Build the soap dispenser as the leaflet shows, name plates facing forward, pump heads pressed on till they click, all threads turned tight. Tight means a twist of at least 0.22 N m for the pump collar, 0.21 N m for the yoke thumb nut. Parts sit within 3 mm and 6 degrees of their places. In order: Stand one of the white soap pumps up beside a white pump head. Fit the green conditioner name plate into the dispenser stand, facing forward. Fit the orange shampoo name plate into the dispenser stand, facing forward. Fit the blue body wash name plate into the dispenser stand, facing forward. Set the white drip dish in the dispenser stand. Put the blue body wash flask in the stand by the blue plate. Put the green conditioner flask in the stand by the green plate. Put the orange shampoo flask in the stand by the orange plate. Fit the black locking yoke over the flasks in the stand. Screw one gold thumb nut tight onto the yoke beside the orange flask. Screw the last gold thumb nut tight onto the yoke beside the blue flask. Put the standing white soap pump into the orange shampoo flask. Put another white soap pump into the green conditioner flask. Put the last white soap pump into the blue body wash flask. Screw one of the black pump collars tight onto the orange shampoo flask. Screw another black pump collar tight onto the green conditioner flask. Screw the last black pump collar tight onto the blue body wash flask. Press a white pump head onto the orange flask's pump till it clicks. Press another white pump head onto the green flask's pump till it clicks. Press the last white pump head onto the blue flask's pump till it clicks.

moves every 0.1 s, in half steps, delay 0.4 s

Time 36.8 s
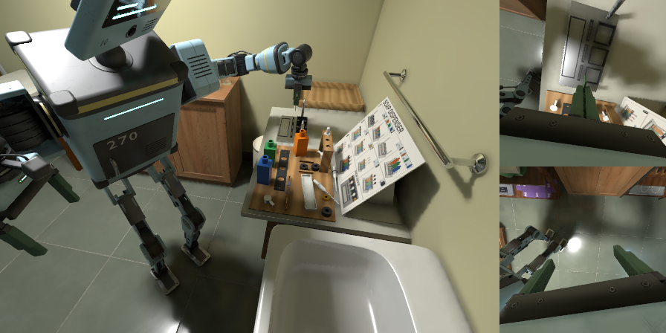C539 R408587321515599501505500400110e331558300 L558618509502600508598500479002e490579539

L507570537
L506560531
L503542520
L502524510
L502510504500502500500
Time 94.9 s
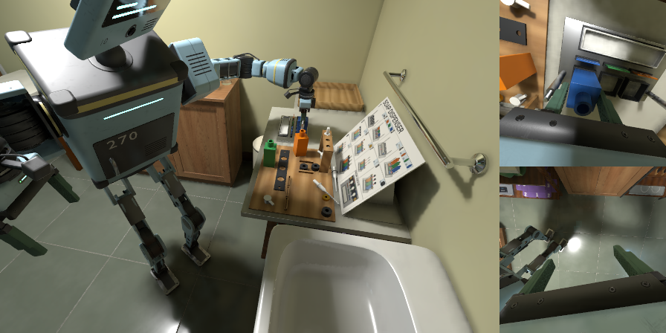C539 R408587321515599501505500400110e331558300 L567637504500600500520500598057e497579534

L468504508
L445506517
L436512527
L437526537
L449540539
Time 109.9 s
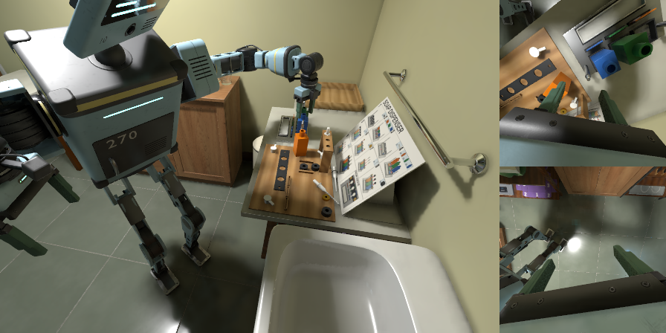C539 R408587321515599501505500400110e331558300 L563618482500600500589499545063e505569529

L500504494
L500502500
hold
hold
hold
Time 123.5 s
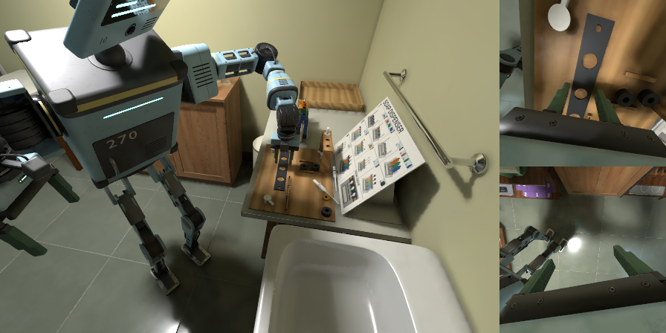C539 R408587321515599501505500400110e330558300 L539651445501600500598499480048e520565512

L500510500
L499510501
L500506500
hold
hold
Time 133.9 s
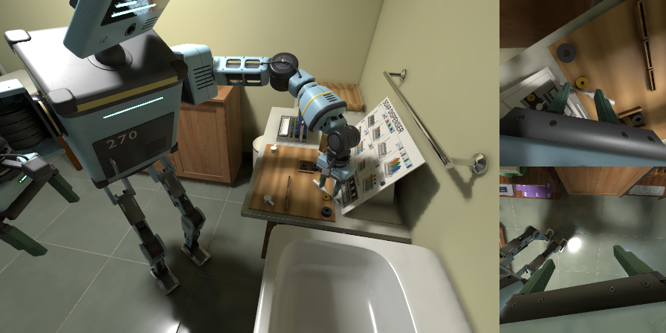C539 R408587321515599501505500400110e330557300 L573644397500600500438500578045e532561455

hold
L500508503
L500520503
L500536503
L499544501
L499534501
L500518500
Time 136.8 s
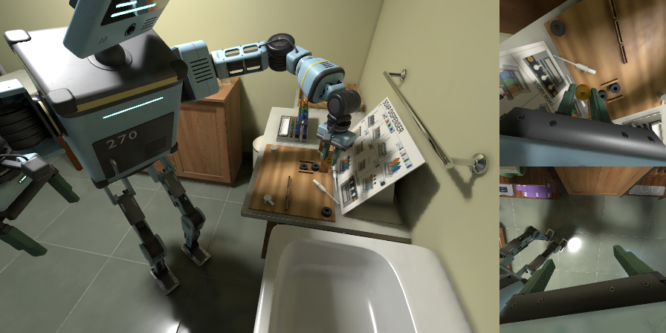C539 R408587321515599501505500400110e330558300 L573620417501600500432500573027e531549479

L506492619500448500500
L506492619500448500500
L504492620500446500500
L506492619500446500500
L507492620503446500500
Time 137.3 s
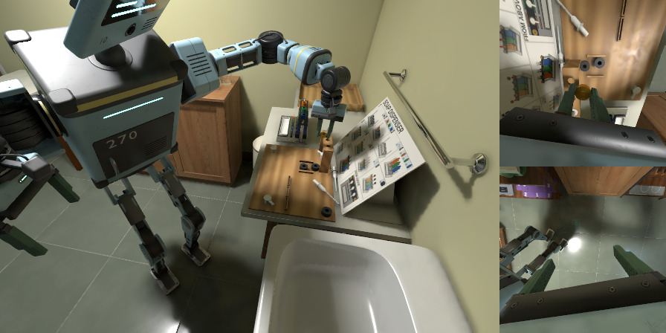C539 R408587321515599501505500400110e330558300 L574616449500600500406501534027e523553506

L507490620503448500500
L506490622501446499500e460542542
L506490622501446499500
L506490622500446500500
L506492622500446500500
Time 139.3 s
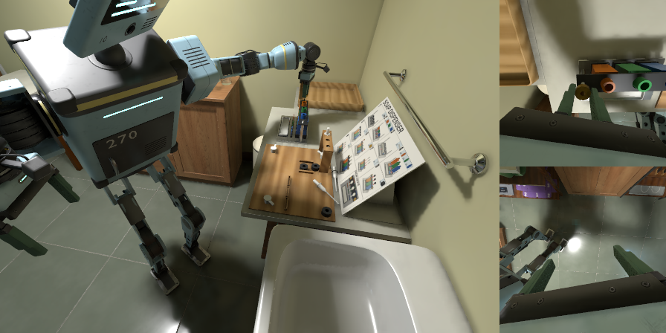C539 R408587321515599501505500400110e330557300 L576624549500600499455499411027e502576530

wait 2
L500502500
L499504499
L499506499
L499510499499500501500
L500510500
L500510500
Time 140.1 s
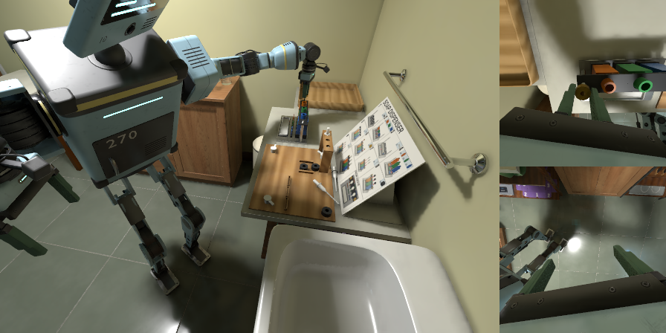C539 R408587321515599501505500400110e330557300 L577624548500600499455499411027e503576530

L500510500
L500512500
L500510500
L500508500
L500506500
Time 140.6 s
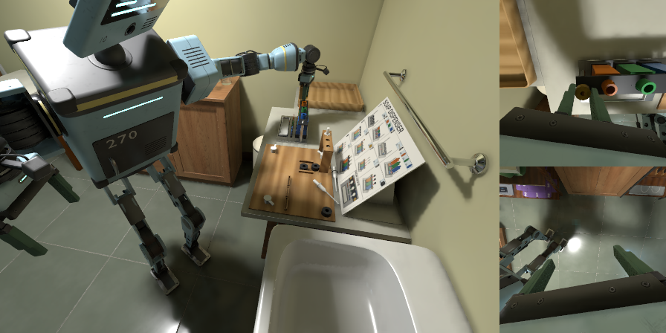C539 R408587321515599501505500400110e330557300 L576627548499600499455499411027e503576530

hold
hold
hold
L500498500500546500500
L500500500500592500500
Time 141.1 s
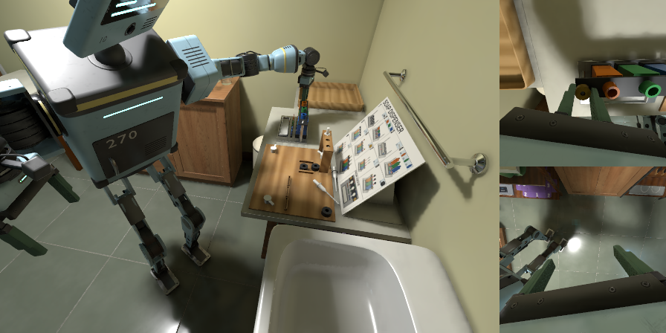C539 R408587321515599501505500400110e330557300 L577629548499600499455499411027e503577530

L499500499500608500500e499492504
L499500499501604501500
L499500499501580501500
L499500499500552500500
L499500499499538501500
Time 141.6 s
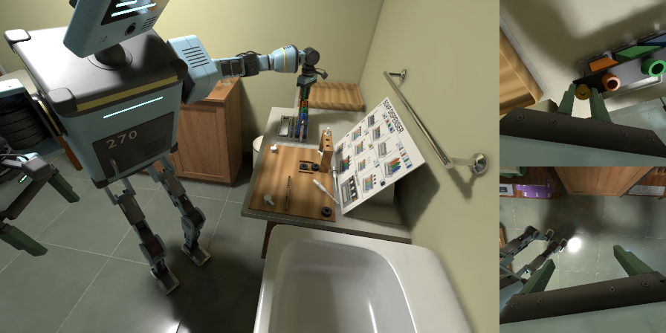C539 R408587321515599501505500400110e330557300 L577629549500600499415499447027e502576531

L499500499499536501500
L499500499500536500500
L499500499500542500500
L499500499499566501500
L499500499499592501500
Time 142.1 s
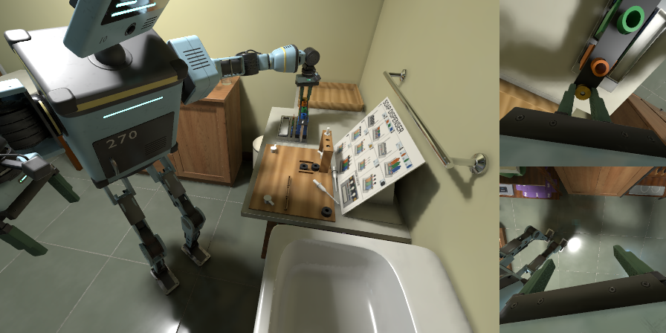C539 R408587321515599501505500400110e330557300 L577629549499600499400499498027e502576531

L497500497501606501500
L497500497501604501500e499490504
L497500497500578503500
L499500499500552503500
L499500499499538501500
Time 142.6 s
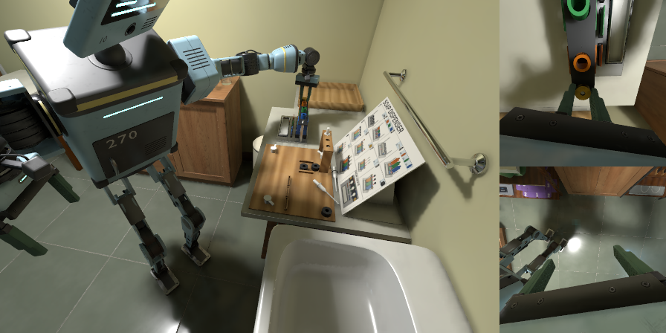C539 R408587321515599501505500400110e330557300 L577629549500600499422500563027e502576531

L499500499500536500500
L499500499500536500500
L499500499500536500500
L499500499501536501500
L499500499501536501500
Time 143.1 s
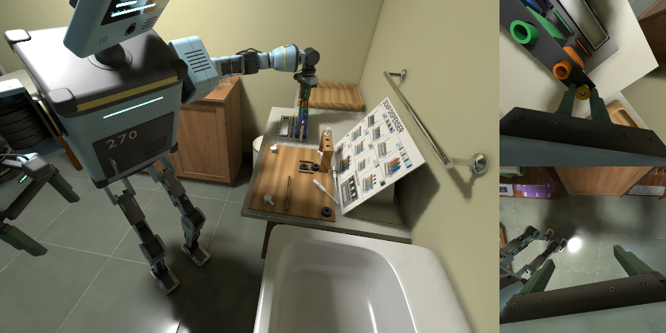C539 R408587321515599501505500400110e330557300 L577629549500600499466501594027e502574531

L499500499500536500500
L499500499499536501500
L499500499499536501500
L499500499500542500500
L499500499500566500500
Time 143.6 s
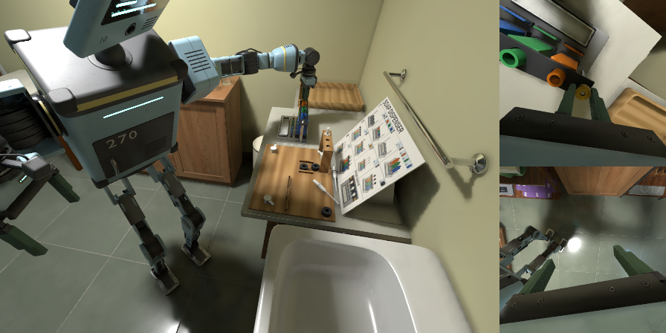C539 R408587321515599501505500400110e330557300 L577629549500600499499501600027e502574531

L499500499501592501500
L499502499501606501500
L499502499501610501500e497490503
L499502499500610500500
L499502499500604503500
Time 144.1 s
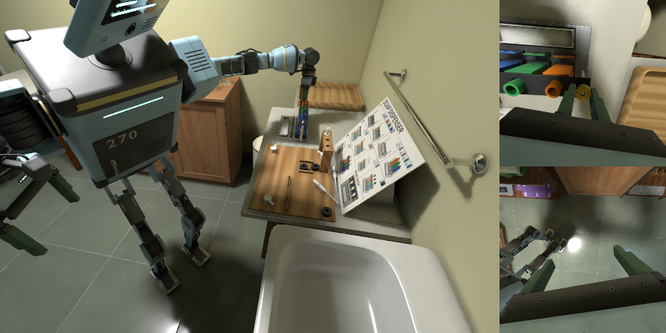C539 R408587321515599501505500400110e330557300 L577629549500600499553501585027e502574531

L499502499500580503500
L499502499500552500500
L499502499500540500500
L499502499499536501500
L499502499499536501500
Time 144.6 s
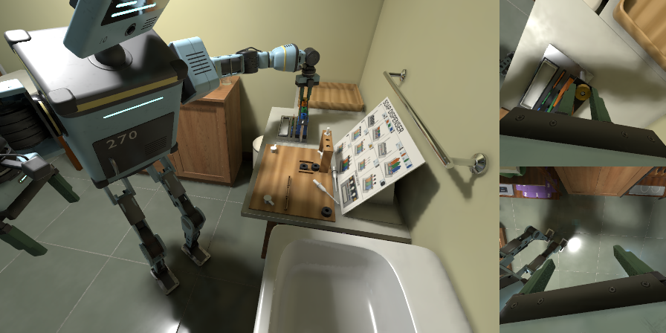C539 R408587321515599501505500400110e330557300 L577629549499600499600501508027e502573531

L499502499501542501500
L499502499501566501500
L499502499500594500500
L499502499499608501500
L499502499500602503500e501492499
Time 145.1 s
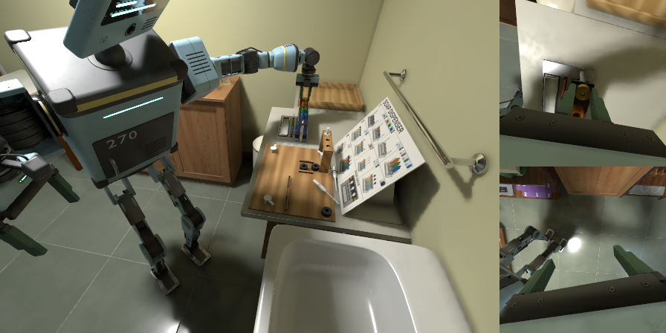C539 R408587321515599501505500400110e330557300 L577629549500600499595500470027e502573531

L499502499501564501500
L500502497500522500500
hold
hold
L500500500500500500500
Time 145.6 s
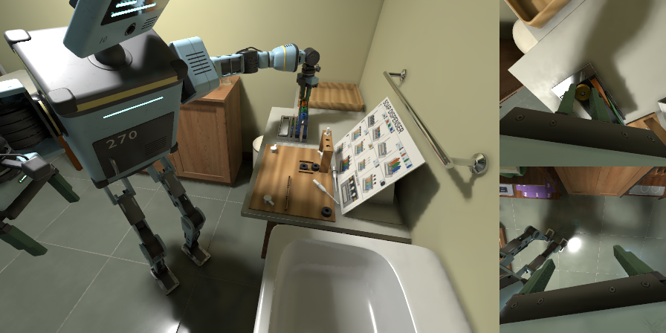C539 R408586321515599501505500400110e330557300 L577629549499600499543500410027e502573531

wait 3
L500500497500454500510
L500500497500408500508
L499502499499392499500
L499502501499392499500
L500500500500392500500
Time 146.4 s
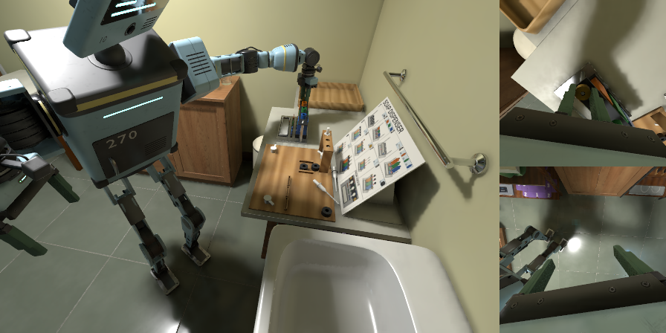C539 R408587321515599501505500400110e330557300 L577629549499600499553500415029e502573531

L500498500500392500500e500496500
L500500500500390500500
L500500500500392500500
L500500500499392499500
L500500500499392499500
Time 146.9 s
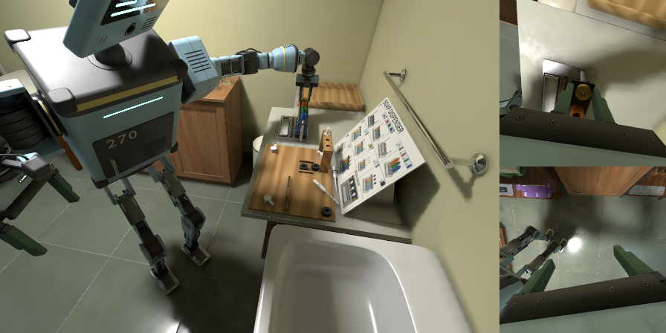C539 R408587321515599501505500400110e330557300 L576629548500600499600500501035e502574531

L500500500500392500500e499500499
L500500500500392500500
L500500500500394500500
L500500500499392499500
L500500500499392499500e499498501
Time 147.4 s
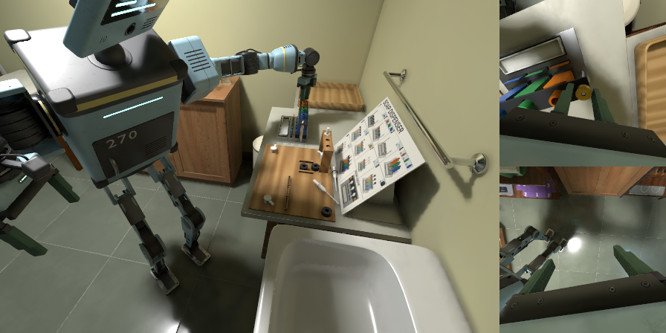C539 R408586321515599501505500400110e330557300 L576629548499600499551501586035e502575531

L499500501500392500500
L500498500500392500500
L500500500499392499500
L499500501499392499500
L500500500500392500500
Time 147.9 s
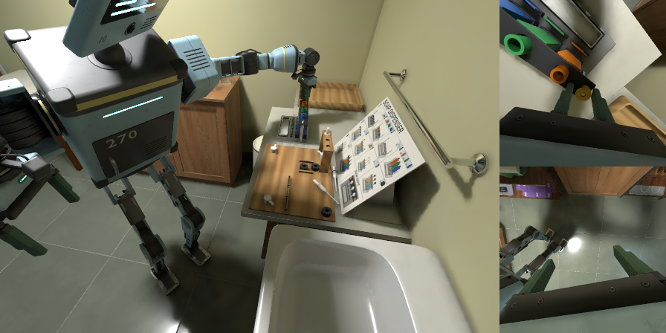C539 R408586321515599501505500400110e330557301 L576629548499600499454500589035e502575531

L500500500500392500500e500498500
L501500501500392500500
L501500501500394500500
L500500500500394497500
L500500500500392497500
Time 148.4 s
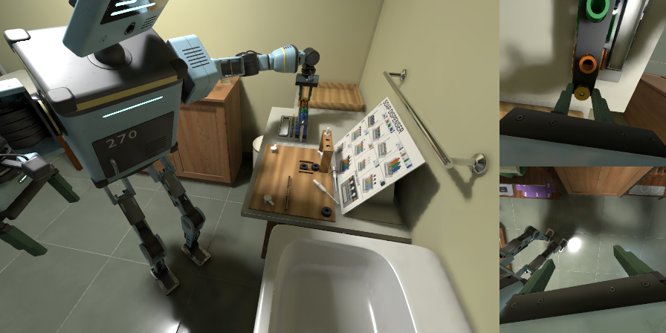C539 R408587321515599501505500400110e330557301 L576629548499600499400499507035e502576531

L500500500499392499500e501498501
L500498500500392500500
L500498500500406500488
L500500500500482500500
L500502500500564500500
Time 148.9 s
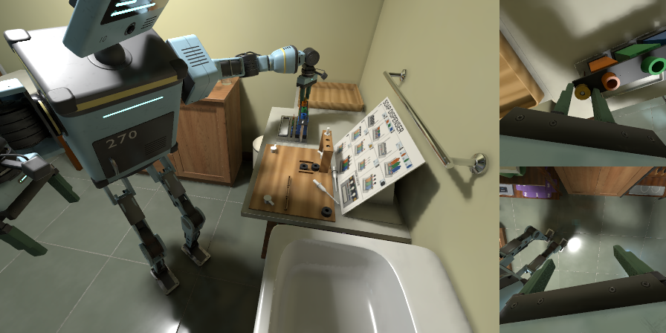C539 R408587321515599501505500400110e330557300 L577629548500600499441499419035e502577530

L499502499501602501500
L499502499501608501500
L499502499501608501500
L499502499499606501500e499494501
L499502499499580501500
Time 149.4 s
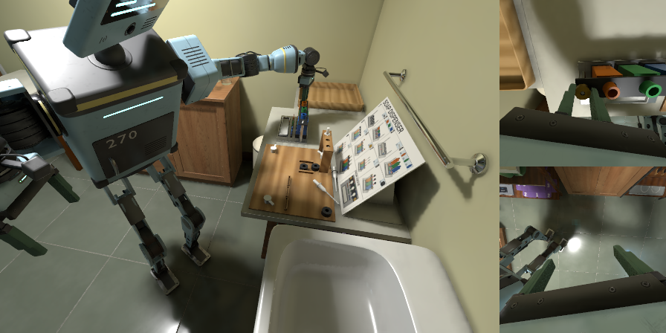C539 R408587321515599501505500400110e330557300 L577629548500600499437499422026e502577530

L499502499500552500500
L499502499501538501500
L499502499500536503500
L499502499499536501500
L499502499499542501500
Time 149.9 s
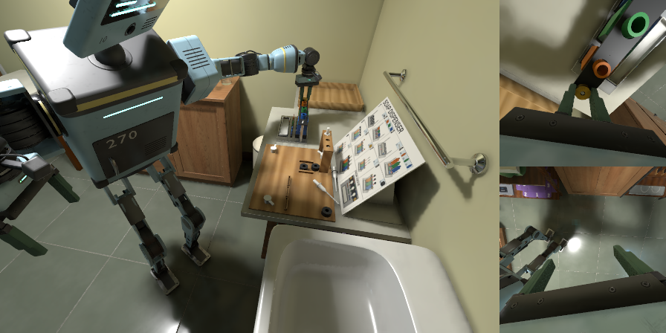C539 R408587321515599501505500400110e330557300 L577629548500600499400500491026e502576531

L499502499500566500500
L499502499500592500500e499492504
L499502499500606503500
L499502499500608503500
L499504499501610501500
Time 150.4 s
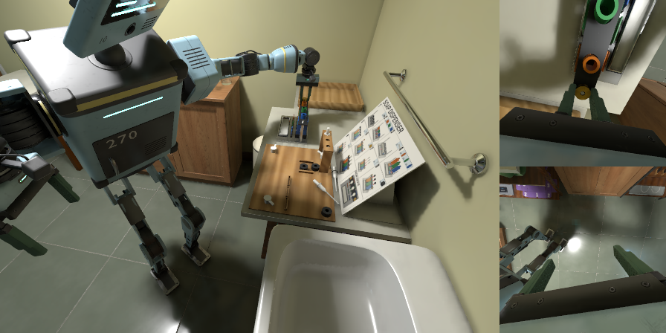C539 R408587321515599501505500400110e330557300 L577629548500600499406500534026e502576531

L499504499501608501500
L499504499500608503500
L499504499499604501500
L499504499500578500500
L499504499500552500500
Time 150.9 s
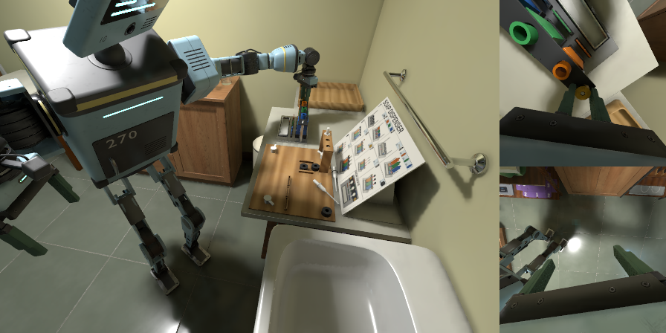C539 R408587321515599501505500400110e330557300 L577629549500600499479501598026e502575531

L499504499499538501500
L499502499499536501500e501490501
L499502499500536500500
L499502499501540501500
L499504499500566503500
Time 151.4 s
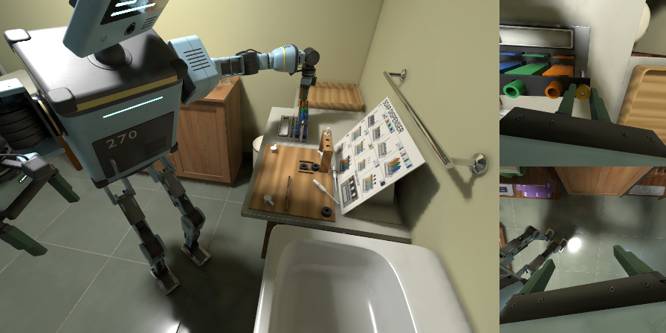C539 R408587321515599501505500400110e330557301 L577629549500600499544501590026e502575531

L500504497499592501500
L500504497500606500500
L499504499500604500500
L499502499500578503500
L499502499500552503500
